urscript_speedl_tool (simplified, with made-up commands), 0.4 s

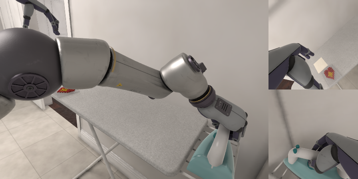R 292 271 373, 33 84 43, 79 0 -61, 9, tips 16 40 135, 24 71 137, 5 60 138, -12 56 131. L -408 52 706, 0 100 0, -74 0 -67, 106, tips 17 12 136, 28 -115 137, 6 -116 138, -18 -116 134. Camera 1246, 3 40 92, 100 -7 0

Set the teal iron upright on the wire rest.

right: speedl(in_tool([0.000, 0.000, 0.000, 0.00, 0.00, 0.00]), a=5)
right: rq_move(205)
right: set_thumb([0.001, -0.019, 0.002])
right: set_index([0.003, 0.017, 0.001])
right: set_middle([0.000, 0.022, -0.001])
right: set_ring([-0.003, 0.018, 0.001])
left: speedl(in_tool([0.000, 0.000, 0.000, 0.00, 0.00, 0.00]), a=5)
left: rq_move(0)
left: set_thumb([0.000, 0.000, 0.000])
left: set_index([0.000, 0.000, 0.000])
left: set_middle([0.000, 0.000, 0.000])
left: set_ring([0.000, 0.000, 0.000])
